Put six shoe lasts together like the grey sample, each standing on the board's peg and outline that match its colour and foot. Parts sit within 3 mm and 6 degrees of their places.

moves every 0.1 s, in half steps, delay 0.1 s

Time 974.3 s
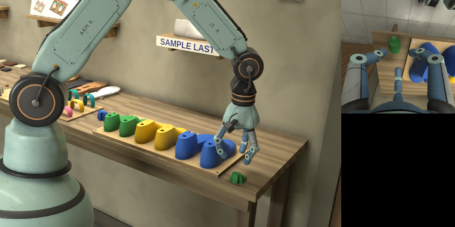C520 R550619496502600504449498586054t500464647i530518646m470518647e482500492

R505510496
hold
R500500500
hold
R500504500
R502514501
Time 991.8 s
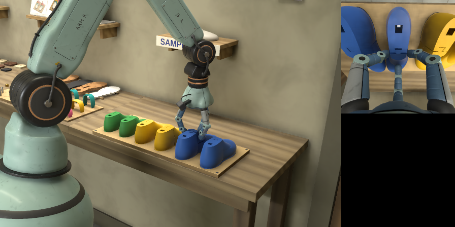C520 R524619536504600505457497590038t500470646i526515646m481511644e467495505

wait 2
Rt500503499i497495499
Rt500501500i500500501
Rt500498500i502501500m498501500
Rt500496500i504502500m496502500
Rt500494500i505502499m491505501
Rt500494500m491505502
Rt500498500i502501500m492504502
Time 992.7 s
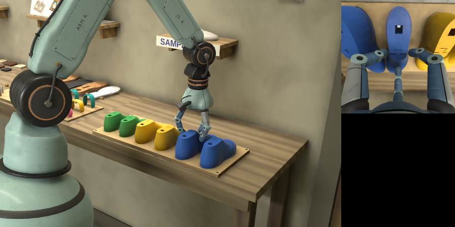C520 R524620536504600505457497590052t500464646i531518646m474515645e468495505

hold
R500494500m497502501
R500486500
R500468500
R500448500
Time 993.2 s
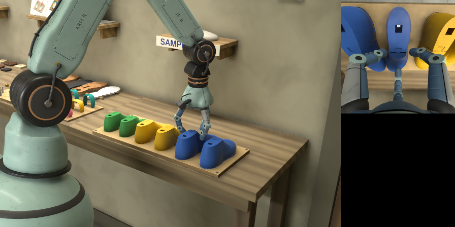C520 R524617536504600505457497590057t500464646i532518647m469518646e467495504

R500430500497500501500t500488500i510506500m489506500
R500418500496500502500t500476500i521512500m479512500
R499424502495500504500t500471500i527516500m472516500
R499442502496500502500
R500468500497500501500t500488500
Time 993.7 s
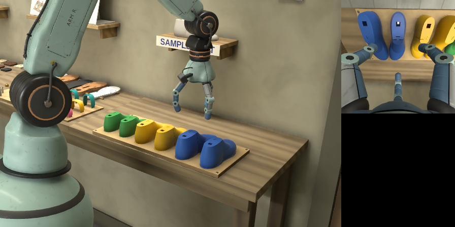C520 R523598536502600502457499590109t500438647i554531647m446531647e458489500

R500488500
Rt500497500
R500500500
hold
hold
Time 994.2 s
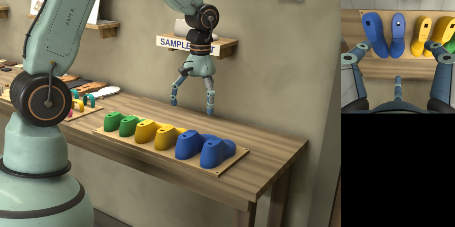C520 R523595536502600502457499590124t500430647i560535647m439535647e457489499

hold
hold
hold
hold
hold
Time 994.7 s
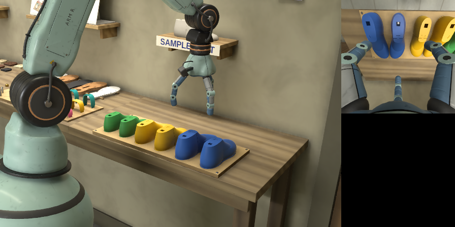C520 R523595536502600502457499590124t500430647i560535647m439535647e457489499

hold
hold
hold
hold
hold
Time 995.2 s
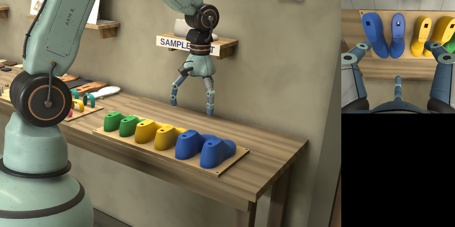C520 R523595536502600502457499590124t500430647i560535647m439535647e457489499

done
